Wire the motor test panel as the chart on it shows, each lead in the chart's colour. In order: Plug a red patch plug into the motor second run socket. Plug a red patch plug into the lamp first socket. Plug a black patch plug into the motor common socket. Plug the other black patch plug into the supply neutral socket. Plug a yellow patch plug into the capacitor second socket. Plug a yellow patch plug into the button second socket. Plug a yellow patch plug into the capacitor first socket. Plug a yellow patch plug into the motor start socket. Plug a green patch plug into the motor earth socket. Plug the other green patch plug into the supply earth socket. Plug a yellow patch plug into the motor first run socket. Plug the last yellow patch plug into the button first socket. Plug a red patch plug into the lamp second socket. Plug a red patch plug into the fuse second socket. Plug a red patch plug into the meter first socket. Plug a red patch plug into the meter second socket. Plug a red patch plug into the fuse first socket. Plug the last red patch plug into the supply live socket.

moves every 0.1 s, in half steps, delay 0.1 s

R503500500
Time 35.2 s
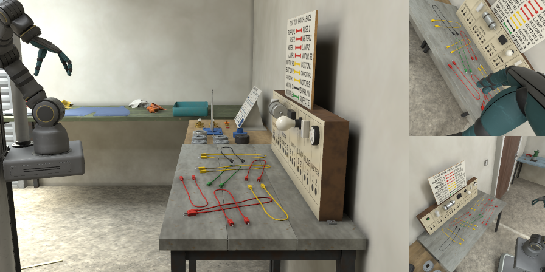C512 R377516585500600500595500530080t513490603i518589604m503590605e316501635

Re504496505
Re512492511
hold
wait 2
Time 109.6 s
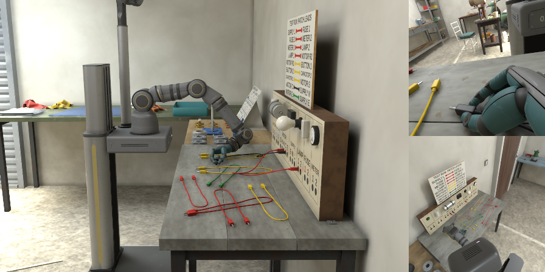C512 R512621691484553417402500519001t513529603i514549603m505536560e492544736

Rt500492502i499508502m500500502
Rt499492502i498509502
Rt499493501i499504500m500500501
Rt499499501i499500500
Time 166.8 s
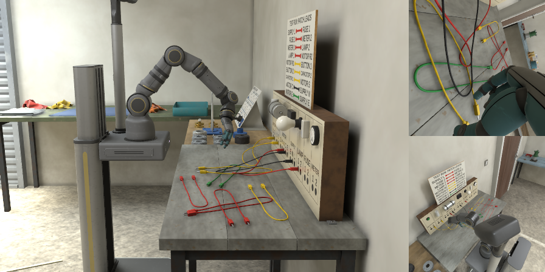C512 R517601682460591491522500402028t513511605i513568605m505537562e468506707

R418556419493496530500
R430562437
R448554459
R470536480
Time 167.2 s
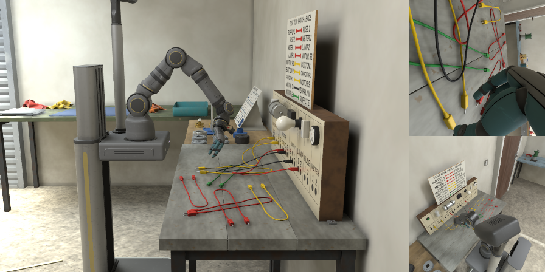C512 R505609671449585488524500403028t513511605i513568605m505537562e470508705

hold
hold
hold
hold
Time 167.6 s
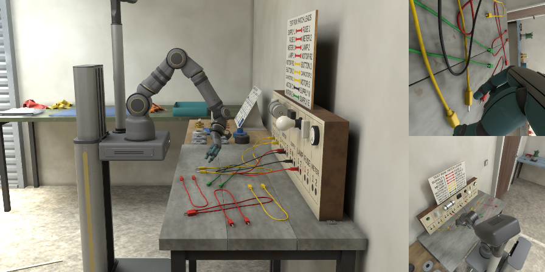C512 R503612670449585488524500403028t513511605i513568605m505537562e471508705

hold
hold
R501500498
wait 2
R494506498498498509500t500505500i500495500
R488512496496498519500i500490500
R484518495493498530500t500505500i500495500
R482524494491500536500t500504500i500494500
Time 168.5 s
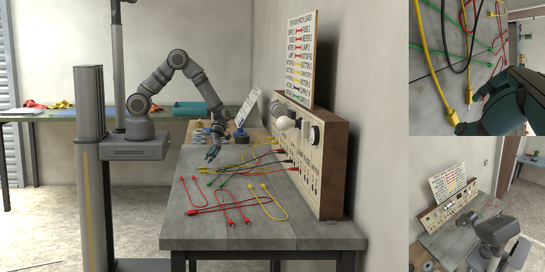C512 R502613670443581486524500403020t513516605i513561606m505537562e473510705

R484528495490500540500t500504500i500497500
R484532495490500540500t500504500
R485538496490500533500t500504499i500495499
R488540496493500522500t500511498i501488497m500500498
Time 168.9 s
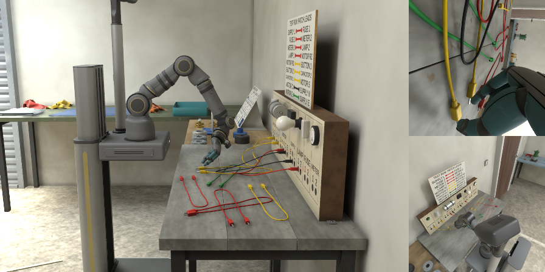C512 R499617669428567482524500403014t513520604i513557605m505537562e480518706

R491532498t500501500i500501500m499500500
R494520498
Rm500500501
hold
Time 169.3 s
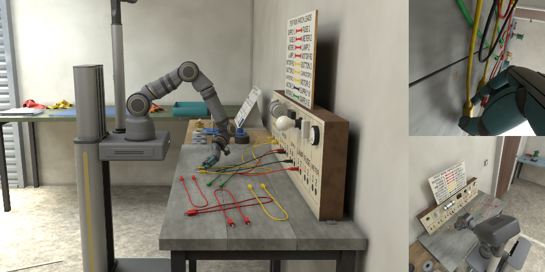C512 R498621669425563481524500403012t513522604i513557605m505537562e483523706

hold
Rt500503500i500498500
Rt500505500i500495500
hold
Rt500504500i500495500
